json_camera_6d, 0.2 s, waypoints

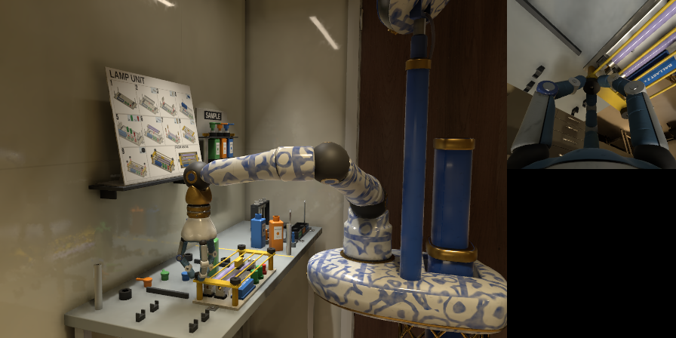R -139 268 1025, 0 100 7, 99 1 -13, 20, tips 0 -18 146, 16 9 145, -16 9 146. Base. Camera 430, 0 -100 -8
{"arm": {"position": [-0.139, 0.268, 1.025], "rotation": [0.129, -0.073, 0.989, 0.992, 0.007, -0.128], "gripper": 0.020, "thumb": [0.000, -0.018, 0.146], "index": [0.016, 0.009, 0.145], "middle": [-0.016, 0.009, 0.146]}, "base": [0.000, 0.000, 0.000]}

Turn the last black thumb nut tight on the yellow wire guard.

{"arm": {"position": [-0.138, 0.269, 1.026], "rotation": [0.135, -0.077, 0.988, 0.991, 0.005, -0.135], "gripper": 0.007, "thumb": [0.000, -0.018, 0.146], "index": [0.016, 0.010, 0.146], "middle": [-0.016, 0.009, 0.146]}, "base": [0.000, 0.000, 0.000]}
